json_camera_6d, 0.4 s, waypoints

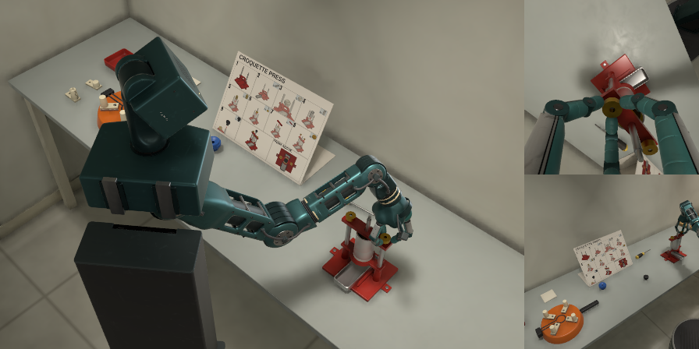R 330 167 1647, 1 68 73, -94 -26 25, 27, tips 0 -21 150, 19 11 150, -19 11 151. Base. Camera 1537, -1 -68 -73
{"arm": {"position": [0.330, 0.167, 1.647], "rotation": [-0.354, 0.688, -0.633, -0.935, -0.255, 0.245], "gripper": 0.027, "thumb": [0.000, -0.021, 0.150], "index": [0.019, 0.011, 0.150], "middle": [-0.019, 0.011, 0.151]}, "base": [0.000, 0.000, 0.000]}

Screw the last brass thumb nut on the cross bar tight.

{"arm": {"position": [0.330, 0.168, 1.646], "rotation": [-0.087, 0.730, -0.678, -0.996, -0.056, 0.067], "gripper": 0.007, "thumb": [0.000, -0.004, 0.142], "index": [-0.004, -0.002, 0.137], "middle": [0.006, -0.003, 0.136]}, "base": [0.000, 0.000, 0.000]}
